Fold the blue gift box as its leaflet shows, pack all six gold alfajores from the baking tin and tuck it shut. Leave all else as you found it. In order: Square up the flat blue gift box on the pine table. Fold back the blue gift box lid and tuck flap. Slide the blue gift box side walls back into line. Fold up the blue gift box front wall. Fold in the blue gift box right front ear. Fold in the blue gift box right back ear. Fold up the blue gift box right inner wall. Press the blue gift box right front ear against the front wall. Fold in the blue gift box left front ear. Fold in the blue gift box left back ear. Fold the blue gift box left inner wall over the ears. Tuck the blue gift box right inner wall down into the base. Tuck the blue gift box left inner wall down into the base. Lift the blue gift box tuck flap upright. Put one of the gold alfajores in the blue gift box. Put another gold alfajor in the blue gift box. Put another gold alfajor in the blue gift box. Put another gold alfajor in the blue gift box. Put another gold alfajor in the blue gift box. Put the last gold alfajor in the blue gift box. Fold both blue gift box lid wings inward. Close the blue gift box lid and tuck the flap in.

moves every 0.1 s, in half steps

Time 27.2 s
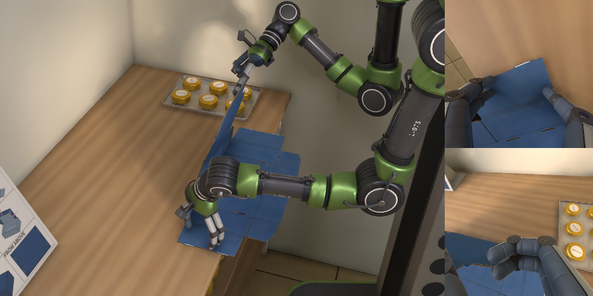C536 R517714637435576497500504600071t500390620i512478597m488478598e619705610 L498765531501600500430501571079t500549646i512453647m488453647e595705509

R560582463511500454500t500511511 Li500495500
R540596470513506453500t500510510 Li500495500m500492500
R523606473512510456500t500508508
R507612480510514460500t500509507
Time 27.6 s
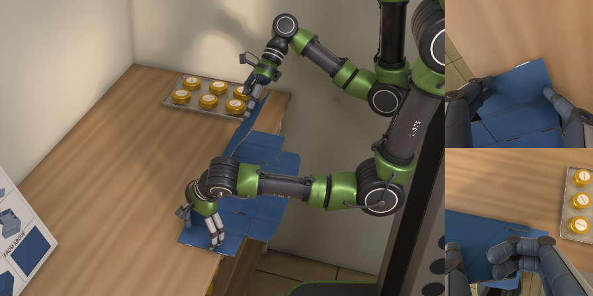C536 R526729631457590504503497600060t500401631i512478597m488478598e624704609 L498765531500600500430501572081t500550646i512452646m488451647e595705509

R495612486509516466500t500503503 Lm500494500
R485604493508516474500t500496497
R480594500507514480500t500489490 Li500495501m500495500
R480580503508512487500t500486487 Lt500505500
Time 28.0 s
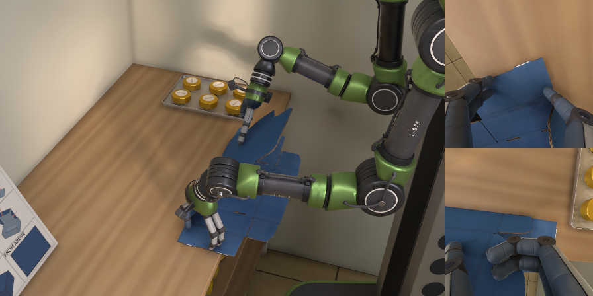C536 R525748630474596511511491599061t500400630i512478597m488478598e622705613 L498765531500600500430501572081t500550646i512452646m488451647e595705509

R482564503507508492500
R490548503 Li500494500
R497534500504502499500t500498498 Lt500499500i500500501m500502500
R503526498506500498500t500503504 Lt500494500i500504500m500507500
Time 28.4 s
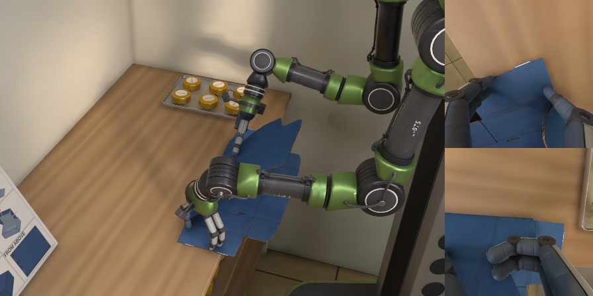C536 R523756631478596514515489598072t500390619i512478597m488478598e620705614 L498765531500600499430501572083t500550645i512452646m488447647e595705509

R505522496507500500500t500509509 Lt500490500i500507500m500510500
R506518498t500512512
Lt500491500i500505500
Rt500511511 Lt500493501i500504501m500505501
